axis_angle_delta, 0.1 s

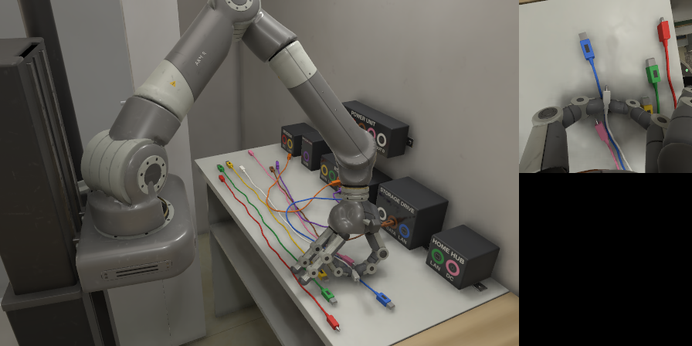R 510 -58 5, -7 -34 -94, -100 8 4, 6, tips 0 -14 157, 30 125 157, 0 15 158, -30 127 155. Camera 123 -699 648, 22 85 -47, 97 -25 0

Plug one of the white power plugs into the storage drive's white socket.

position: 0.0 0.0 0.0; rotation: -0.73 -0.56 0.39 0.1; gripper: 2.2; thumb: 0.0 -1.1 0.1; index: 0.0 0.1 0.0; middle: 0.0 0.8 0.3; ring: 0.0 -0.2 0.2
